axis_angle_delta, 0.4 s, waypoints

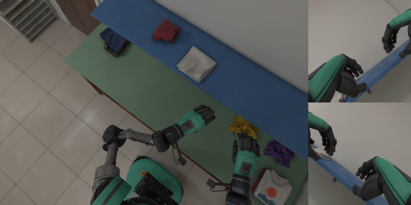R 529 -58 501, 73 30 -62, 57 23 79, 25, tips 16 27 124, 21 67 125, 4 66 125, -13 67 122, -28 69 109. L 529 82 501, 73 -30 -61, -56 24 -79, 25, tips 15 -27 125, 21 -67 125, 4 -66 126, -13 -67 122, -28 -69 110. Base. Camera 289 172 1219, 21 17 -96, 61 -79 0

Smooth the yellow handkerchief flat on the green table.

right position: 0.1 0.3 0.0; rotation: -0.98 0.17 -0.04 0.1; gripper: 2.5; thumb: 0.0 0.0 0.1; index: 0.0 0.0 0.0; middle: 0.0 0.1 0.0; ring: 0.0 0.0 0.0; little: 0.0 0.0 0.0
left position: 0.1 0.2 0.0; rotation: -0.76 -0.31 0.57 0.8; gripper: 2.5; thumb: 0.0 0.0 0.0; index: 0.0 0.1 0.0; middle: 0.0 -0.1 0.0; ring: 0.0 0.0 0.0; little: 0.0 0.0 0.0
base: -0.8 -3.9 0.0
